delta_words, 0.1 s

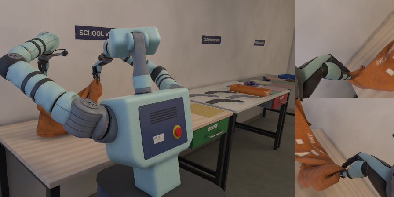R -262 234 1358, 0 100 -1, -78 1 63, 0, tips 14 37 105, 18 50 106, 2 39 107. L -486 212 1189, -1 100 1, 69 2 -73, 0, tips 13 -33 106, 17 -43 106, 7 -41 107. Base. Camera 1336, 1 24 97, 100 -5 0

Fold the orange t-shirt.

R right 8 up 36 away 12 tipaway 0t501520491i499486495m503492495 L right 10 up 28 near 5 tipnear 1 cw 2 tipright 1t502474490i499516493m497509495 B500500500
